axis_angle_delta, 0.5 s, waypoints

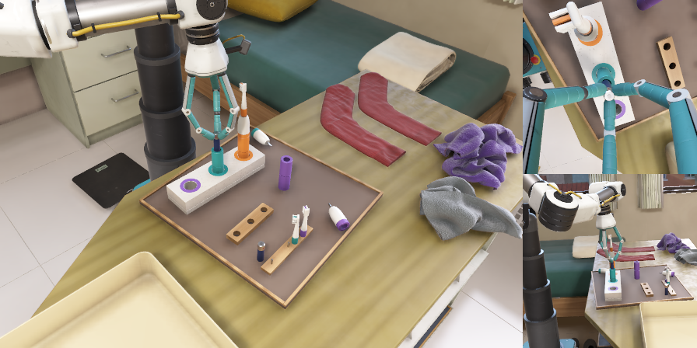R 386 -109 151, 11 2 -99, 69 -72 6, 9, tips 0 -11 198, 8 5 198, -10 6 199. Camera 961 -552 690, -52 53 -67, 69 73 4

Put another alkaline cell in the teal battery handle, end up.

position: 0.0 0.0 -0.7; rotation: 0.77 -0.64 -0.07 0.5; gripper: 0.0; thumb: 0.0 0.8 -0.3; index: -1.2 -0.5 -0.4; middle: 1.2 -0.7 -0.5
